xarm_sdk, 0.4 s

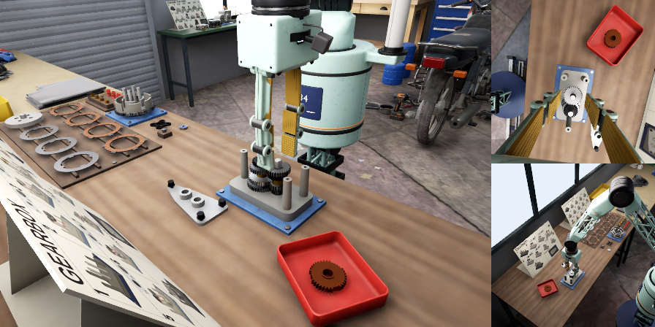R 643 284 948, 0 0 -100, 100 1 0, 59. Base. Camera 1080 636 1245, -61 -61 -50, -69 72 -3
arm.set_servo_cartesian([643.0, 284.5, 947.5, 179.8, -0.1, 90.3])
arm.set_gripper_position(287)
base.move(0.0, 0.0, 0.0)

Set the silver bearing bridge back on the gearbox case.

arm.set_servo_cartesian([686.3, 234.1, 972.9, 180.1, 0.0, 90.3])
arm.set_gripper_position(181)
base.move(0.0, -0.1, 0.0)
